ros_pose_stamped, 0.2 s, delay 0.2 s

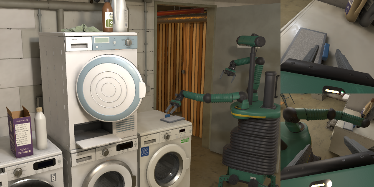R 307 -87 356, 6 80 -59, 95 14 28, 110. L 715 421 63, 24 75 -62, 95 -31 0, 57. Base. Camera -641 3069 851, 53 -83 -20, -84 -54 0
right_pose: {position: {x: 0.3066, y: -0.0867, z: 0.3563}, orientation: {x: -0.534, y: -0.715, z: -0.381, w: 0.243}}
right_gripper: {position: 0.1100}
left_pose: {position: {x: 0.7154, y: 0.4212, z: 0.0629}, orientation: {x: -0.729, y: -0.527, z: -0.353, w: 0.257}}
left_gripper: {position: 0.0571}
base: {forward: 0.0000, left: 0.0000, turn_left: 0.000}

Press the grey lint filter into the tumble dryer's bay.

right_pose: {position: {x: 0.3065, y: -0.0868, z: 0.3563}, orientation: {x: -0.533, y: -0.715, z: -0.381, w: 0.243}}
left_pose: {position: {x: 0.7222, y: 0.4430, z: 0.0354}, orientation: {x: -0.731, y: -0.524, z: -0.354, w: 0.256}}
left_gripper: {position: 0.0445}
